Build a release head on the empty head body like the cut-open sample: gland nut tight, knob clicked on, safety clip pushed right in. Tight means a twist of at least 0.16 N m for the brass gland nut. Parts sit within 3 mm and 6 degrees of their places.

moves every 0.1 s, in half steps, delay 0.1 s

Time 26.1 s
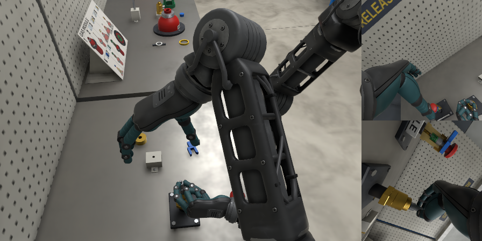C543 R495668357443500582419485444007t515536624i524557625m506558625r490543556e562635412 L487592331500600500600500508096t515512623i521394624m504394625r487393622e536596262

R499504498498500501500
R500508497497500502500
R502512499
R500512500
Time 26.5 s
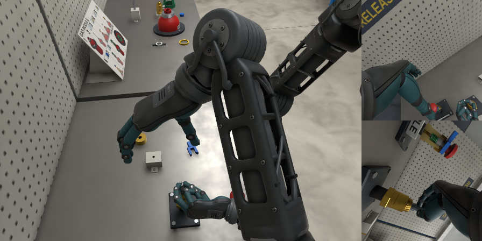C543 R495669357443501582419483444007t515536624i524557625m506558625r490543556e562635411 L487592331500600500600500508096t515512623i521394624m504394625r487393622e536596262

R498512501
R500510500
hold
R500502500
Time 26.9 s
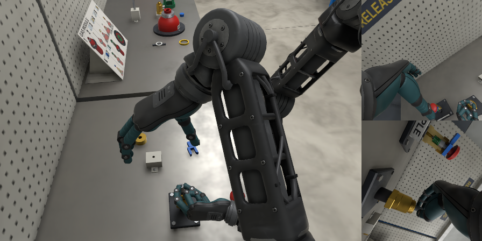C543 R495671357443501582419484444007t515536624i524557625m506558625r490543556e563635410 L487592331500600500600500508096t515512623i521394624m504394625r487393622e536596262

hold
hold
Rt502516494i498492497m499492496
Rt501506498i499497499m500497499
Rt500499500i500501500m500501500
